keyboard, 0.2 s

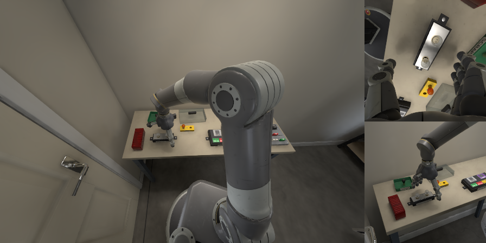R -94 658 422, 0 100 0, -41 0 91, 150, tips 0 -88 177, 30 86 179, 0 85 179, -30 86 179. Base. Camera 729, 0 79 62, 100 0 0

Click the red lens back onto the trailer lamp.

> a7 r26 s1 q2 x16 thumb 0 4 0 index 0 -5 0 middle 0 -5 0 ring 0 -5 0
